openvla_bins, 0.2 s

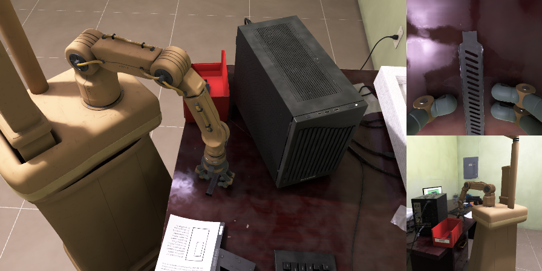R 34 138 1122, 1 63 78, 95 25 -21, 29, tips 0 -22 108, 10 21 109, -10 21 109. Camera 958, -1 -63 -78

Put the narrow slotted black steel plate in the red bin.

128 129 129 128 128 128 65 128 130 128 128 126 128 128 126 128
